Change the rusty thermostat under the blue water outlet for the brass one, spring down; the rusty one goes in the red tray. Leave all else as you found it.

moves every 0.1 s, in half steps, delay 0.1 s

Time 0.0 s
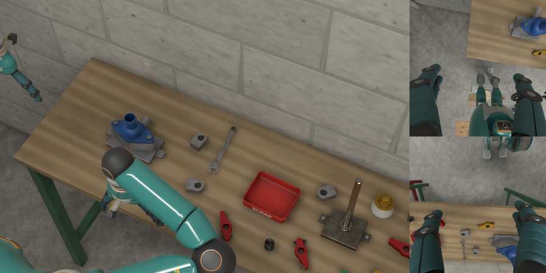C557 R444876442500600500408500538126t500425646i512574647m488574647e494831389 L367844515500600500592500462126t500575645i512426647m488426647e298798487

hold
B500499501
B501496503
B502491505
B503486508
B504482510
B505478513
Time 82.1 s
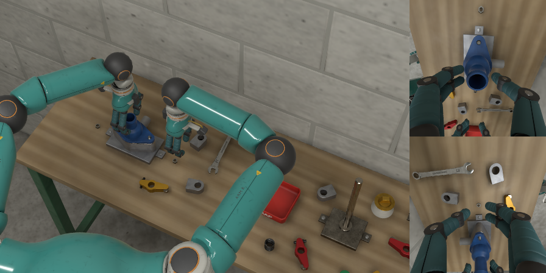C557 R473892502500600500452500412027t500478646i512521647m488521647e530834453 L436890521500600500547500588047t500533645i512469647m488469647e374823480

Lt500495500i500506500m500506500
Lt500494500i500506500m500506500
Lt500494500i500506500m500506500
Lt500494500i500506500m500506500
Lt500499500i500506500m500506500
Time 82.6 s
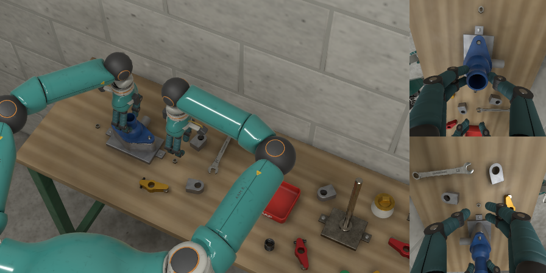C557 R473892502500600500452500412027t500478646i512521647m488521647e530834453 L436890521500600500547500588030t500525646i512478647m488478647e374823480

Lt500493497i500505498m500505498
Lt500482493i500512495m500512495
Lt500472488i500519492m500519492
Lt500471486i500521491m500521491
L500496500i500521492m500522492
L500492500t500472487
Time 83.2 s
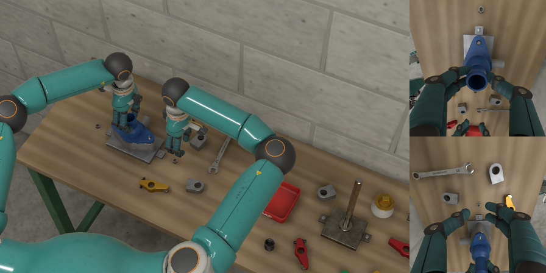C557 R473892502500600500452500412027t500478646i512521647m488521647e530834453 L436890521500600500547500588026t500522645i512479646m488479646e374823480

L500486500
L500480500t500475489i500520492m500521492
L500472500t500480492i500516494m500517494
L500464500
L500464500t500477490i500519493m500520492
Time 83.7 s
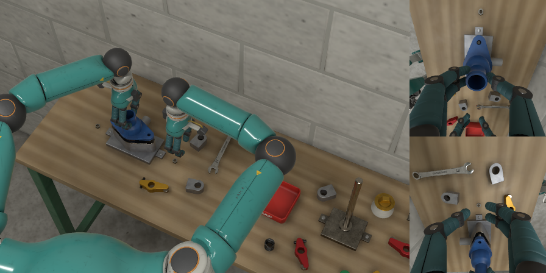C557 R473892502500600500452500412027t500478646i512521647m488521647e530834453 L436884521500600500547500588026t500522645i512479646m488478647e374820479

L500470500t500474489i500521492m500522492
L500478500t500473488i500522492m500523491
L500486500
hold
hold
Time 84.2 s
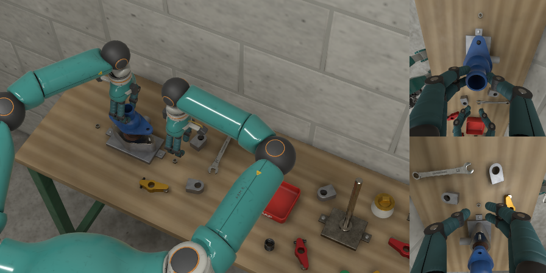C557 R473892502500600500452500412027t500478646i512521647m488521647e530834453 L436879521500600500547500588026t500522645i512479646m488479647e375818478

hold
L490500502
L477500508
R493500503 L459500515
R482500510 L445498519
R468500518 L430498525
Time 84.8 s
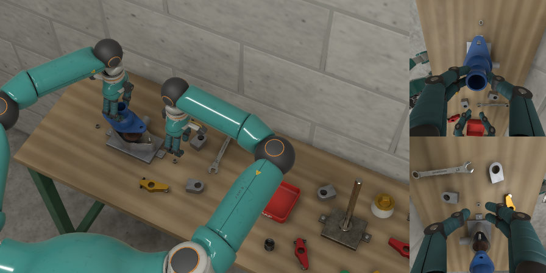C557 R471892503500600500452500412027t500478646i512521647m488521647e528834455 L428879524500600500547500588026t500522645i512479646m488479647e368818479

R456500523 L419498530
R445500528e446494532 L416498532e448496496
R436500534 L417498531
R435498536 L427498527
R435500536 L438500522
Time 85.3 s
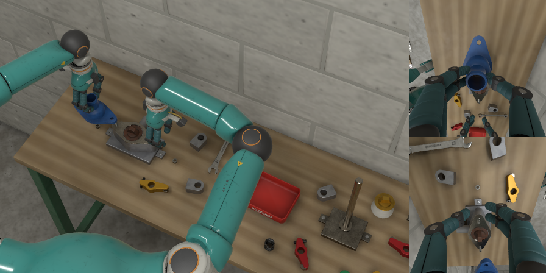C557 R456892511500600500452500412027t500478646i512521647m488521647e513834463 L407879532500600500547500588026t500522645i512479646m488479647e355818478

R435500536 L457498516
R434500534 L472498510
R442500531 L486498504
R451500527
R467500519
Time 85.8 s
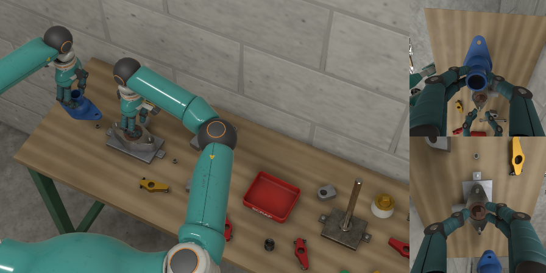C557 R440892520500600500452500412027t500478646i512521647m488521647e494836469 L399879535500600500547500588026t500522645i512479646m488479647e351818477

R479500511
R490500507
hold
hold
hold
hold
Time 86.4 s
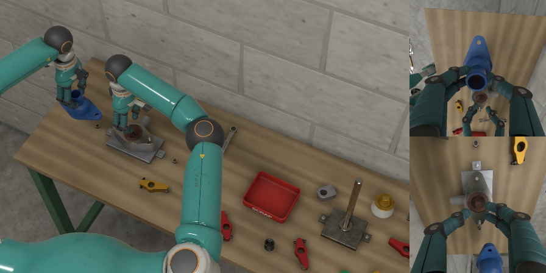C557 R437892522500600500452500412027t500478646i512521647m488521647e490836469 L400879535500600500547500588026t500522645i512479646m488479647e351818477

R500506500499502498500
R500514500
R501524497500504500500
R501528497
R500528500500502500500e502508499
R497526499500502500500
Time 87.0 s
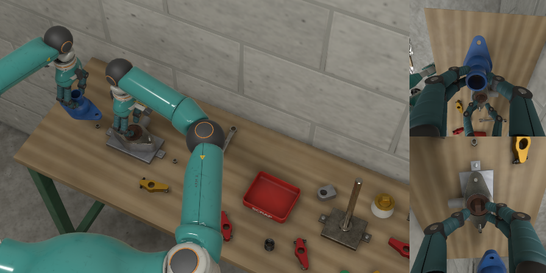C557 R437897522500600500450500414027t500478646i512521647m488521647e490839469 L400879535500600500547500588026t500522645i512479646m488479647e351818477

R499518498
R500512500
hold
hold
hold
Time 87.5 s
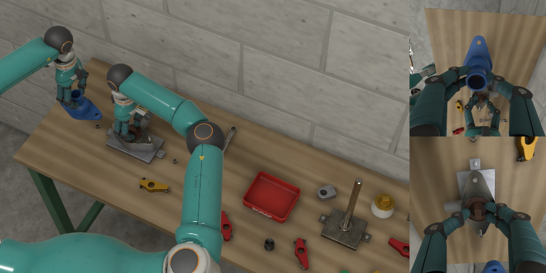C557 R437901522500600500449500414027t500478646i512521647m488521647e490840469 L400879535500600500547500588026t500522645i512479646m488479647e351818477

Rt500506500i500494500m500495500
hold
Rt500506500i500494500m500495500
Rt500506500i500494500m500495500
Rt500506500i500494500m500495500
Rt500503500i500498500m500495500
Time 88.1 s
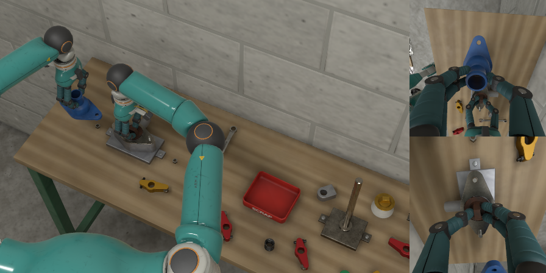C557 R437900522500600500449500414013t500485646i512515648m488515647e490840469 L400879535500600500547500588026t500522645i512479646m488479647e351818477

Rt500507497i500494497m500496498
Rt500517492i500486494m500488495
Rt500526486i500479490m500481491
Rt500522488i500483492
Rt500523487i500483492m500483492
Ri500482492m500482492
R500498500t500524487
Lt500474489i500522491m500524490
R500496500
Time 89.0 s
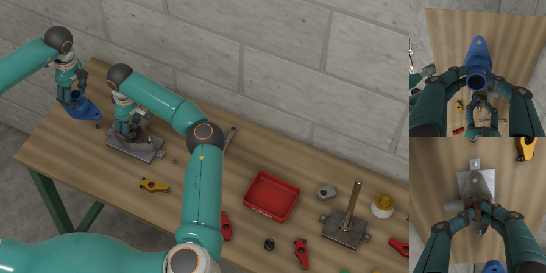C557 R437900522500600500449500414006t500488645i512511646m488512646e490840469 L400879535500600500547500588026t500522645i512479646m488479646e351818477

R500494500
R500490500
R500482500
R500472500
R500462500t500525486i500481492m500480491
